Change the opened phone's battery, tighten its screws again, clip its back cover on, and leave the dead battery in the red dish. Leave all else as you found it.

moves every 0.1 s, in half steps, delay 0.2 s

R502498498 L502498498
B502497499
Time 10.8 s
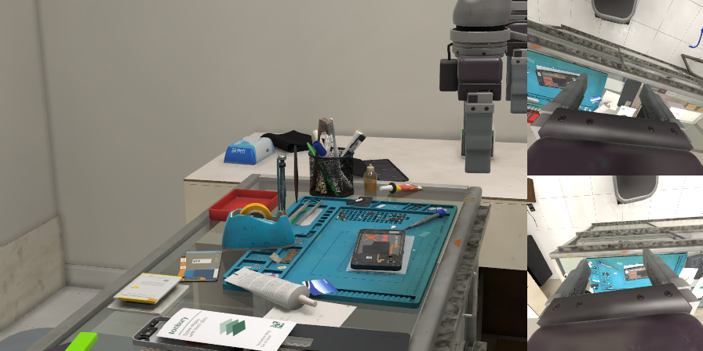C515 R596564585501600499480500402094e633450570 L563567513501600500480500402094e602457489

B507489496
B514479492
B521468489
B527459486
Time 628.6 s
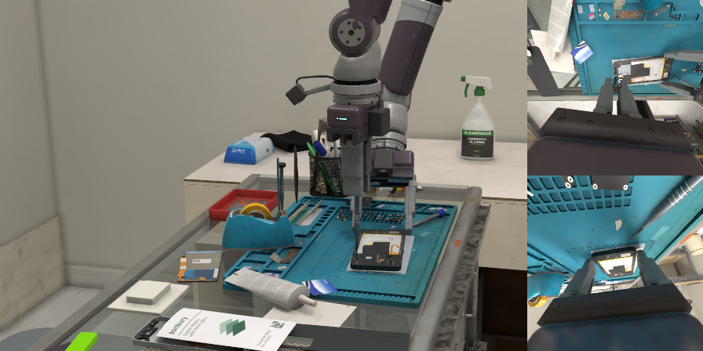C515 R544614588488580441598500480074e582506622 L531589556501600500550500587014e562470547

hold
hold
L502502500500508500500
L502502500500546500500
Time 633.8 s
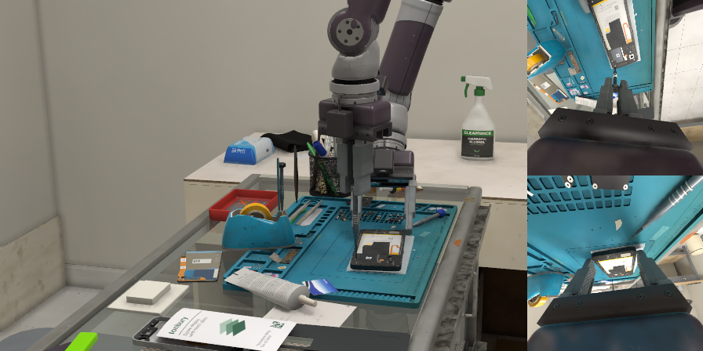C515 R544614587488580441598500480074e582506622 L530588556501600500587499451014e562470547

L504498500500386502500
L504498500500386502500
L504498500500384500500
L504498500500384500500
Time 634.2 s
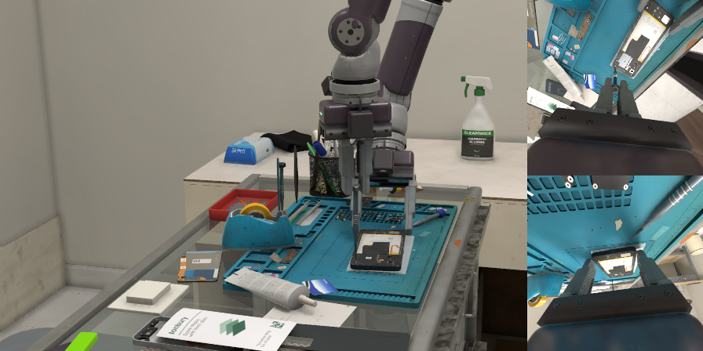C515 R544614587488580441598500480074e582506622 L530588556500600500595500532014e563469547

L502498500498392500500
L504500500498430500500
hold
L502500500500496500500
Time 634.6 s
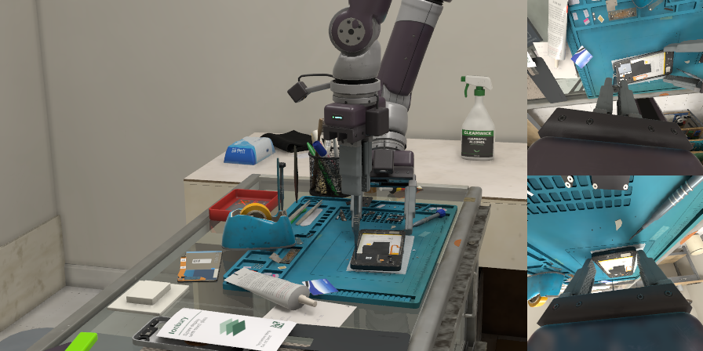C515 R544614587488580441598500480074e582506622 L531588556501600500552500586014e562469547

hold
hold
hold
L504500502
hold
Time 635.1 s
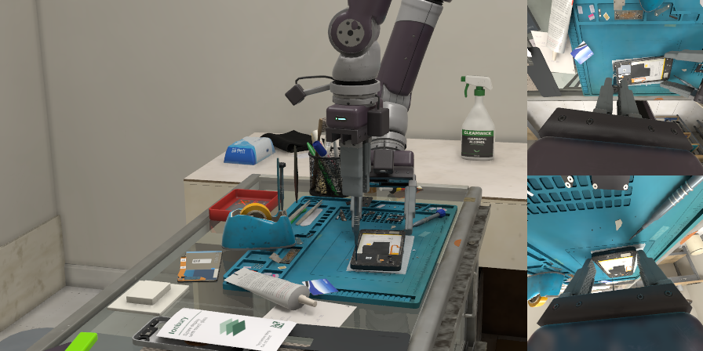C515 R544614587488580441598500480074e582506622 L531588556501600500550500587014e562470547

L504502502
L502502502500498500500
L502502500
L502500500
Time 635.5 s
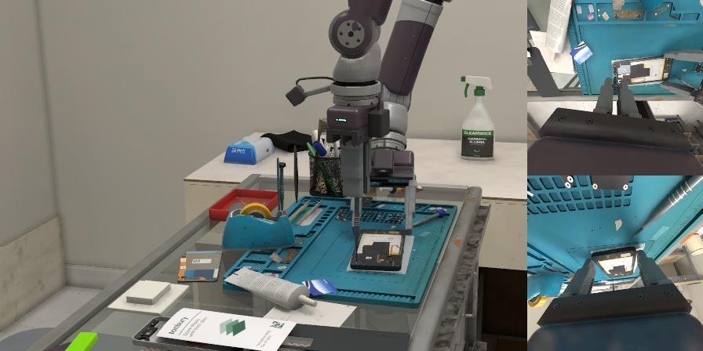C515 R544614587488580441598500480074e582506622 L531589556501600500550500587014e562470548

hold
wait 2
L502500500500508500500
L502500500500546500500
L502502500502590500500
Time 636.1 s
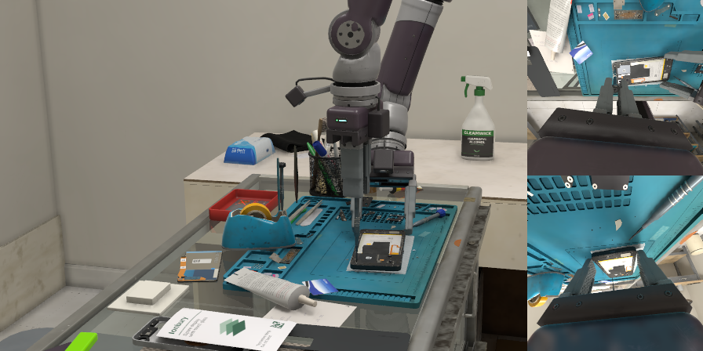C515 R544614587488580441598500480074e582506622 L531589556501600500550500587014e562470548

L502502498502612500500
L502500498500616500500
L502500500500616502500
L500500500500616500500
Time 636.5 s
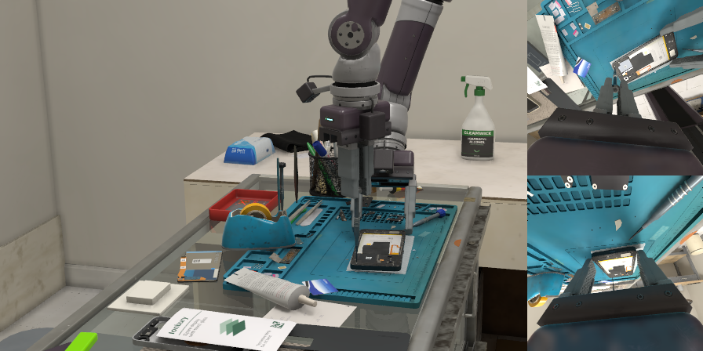C515 R544614587488580441598500480074e582506622 L531589556501600500591499541014e562470547

L500500500500616500500
L500500500500616500500
L502500500500616500500
L502500500500616500500
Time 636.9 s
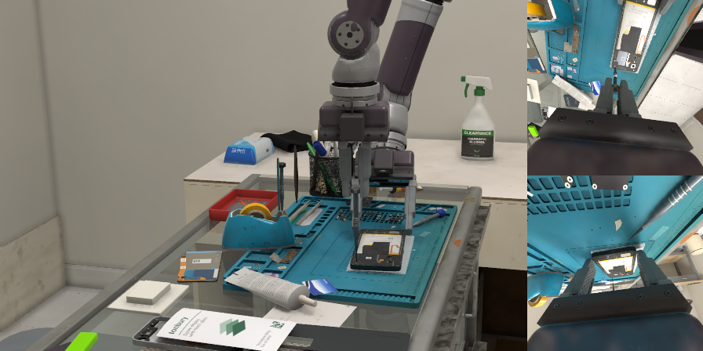C515 R544614587488580441598500480074e582506622 L531589556501600500587499451014e562470548

L502500500500616500500
L502500500500616500500
L502500502500616500500
L502500502500616500500
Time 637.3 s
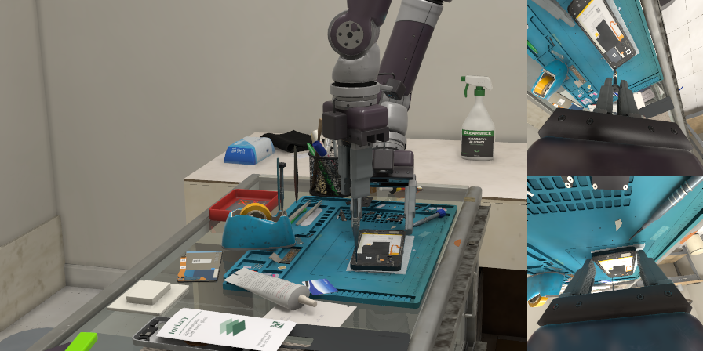C515 R544614587488580441598500480074e582506622 L530589556501600500532500405014e562470548

L502500502500616500500
L502500500502618500500
L502500500502616500500
L502500500500616500500
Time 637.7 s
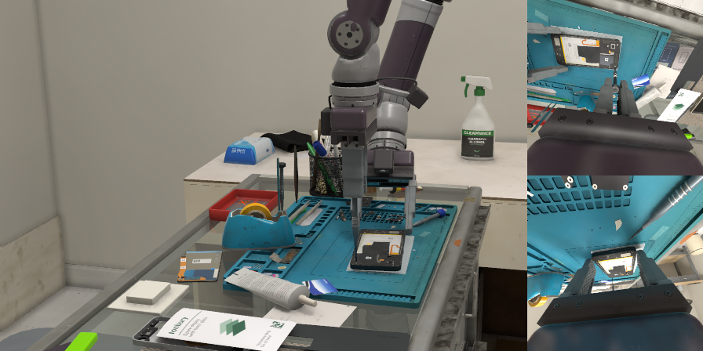C515 R544614588488580441598500480074e582506622 L530589556501600500451500413014e562470548

L502500500500616500500
L502500500500616500500
L504500500500616502500
L504500500500616502500
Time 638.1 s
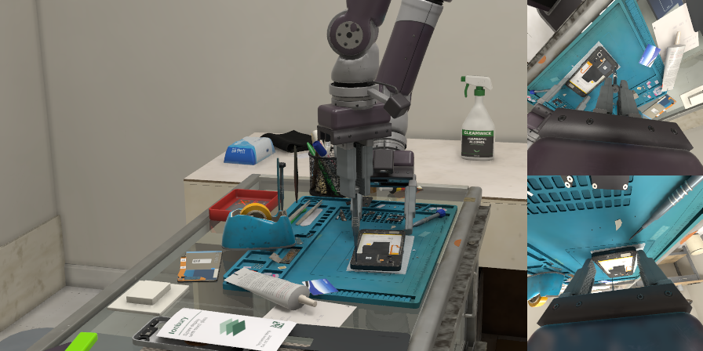C515 R544614587488580441598500480074e582506622 L530589556501600500403501477014e562470548

L502500500500616502500
L502500500500616500500
L502500500500616500500
L502500500500608500500
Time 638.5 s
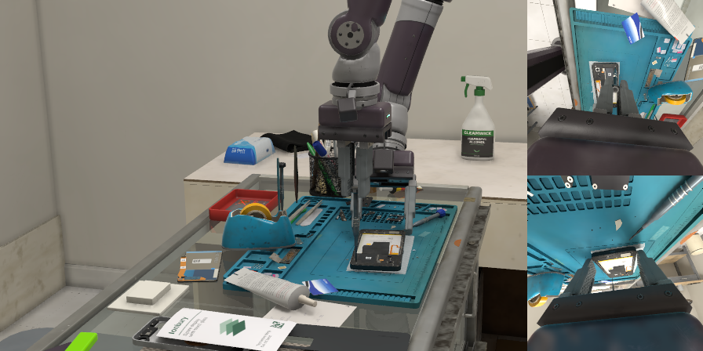C515 R544614587488580441598500480074e582506622 L531589556501600500418501558014e562470548

L502496500500568502500
L502492500500518502500
L502492500500458500500
L502494500500410500500
